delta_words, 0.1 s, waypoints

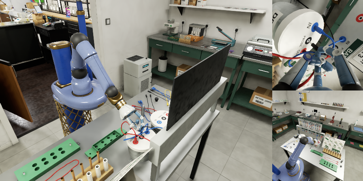R 31 629 656, 63 55 -55, 39 -84 -38, 14, tips 0 28 100, 7 5 143, -7 5 143. Base. Camera 794, 1 51 86, 100 -2 0

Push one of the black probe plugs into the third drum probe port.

R right 1 down 7 near 3 tipaway 0 close 2t500500500i486498492m514497492 B500500500
